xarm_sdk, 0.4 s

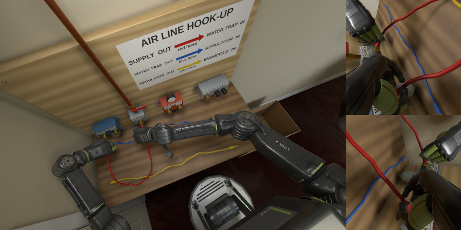R 599 181 125, 61 -13 -78, 13 99 -6, 1, tips 17 35 106, 19 59 107, 7 44 68, -10 41 60, -22 40 54. L 627 374 127, 50 3 -87, 16 98 12, 2, tips 17 -33 106, 19 -58 107, 7 -43 69, -10 -42 60, -22 -40 55. Base. Camera 287 105 854, 40 -12 -91, -49 -86 -11
right.set_servo_cartesian([599.1, 181.0, 125.4, -175.4, 38.8, 175.1])
right.set_gripper_position(13)
right.move_thumb(17.4, 34.7, 105.9)
right.move_index(19.0, 58.5, 107.1)
right.move_middle(6.6, 43.7, 68.4)
right.move_ring(-10.3, 41.3, 59.5)
right.move_little(-21.6, 40.4, 53.9)
left.set_servo_cartesian([626.6, 373.9, 126.7, 171.9, 29.0, 166.9])
left.set_gripper_position(21)
left.move_thumb(17.0, -33.3, 106.4)
left.move_index(19.3, -58.1, 107.3)
left.move_middle(6.6, -43.3, 68.6)
left.move_ring(-10.0, -41.7, 60.0)
left.move_little(-21.6, -39.9, 54.7)
base.move(0.0, 0.0, 0.0)

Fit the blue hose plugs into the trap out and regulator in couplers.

right.set_servo_cartesian([574.9, 159.1, 153.6, -175.6, 39.6, 171.2])
right.set_gripper_position(156)
right.move_thumb(17.1, 23.7, 106.8)
right.move_index(16.8, 69.6, 108.2)
right.move_middle(6.6, 43.4, 74.2)
right.move_ring(-10.3, 40.6, 64.4)
right.move_little(-21.4, 39.7, 58.5)
left.set_servo_cartesian([610.3, 370.1, 152.0, 172.0, 30.4, 168.4])
left.set_gripper_position(159)
left.move_thumb(16.9, -23.2, 106.8)
left.move_index(16.8, -70.4, 107.3)
left.move_middle(6.6, -43.3, 74.6)
left.move_ring(-9.9, -41.0, 64.6)
left.move_little(-20.9, -38.6, 59.2)
base.move(-0.5, 0.1, 0.1)
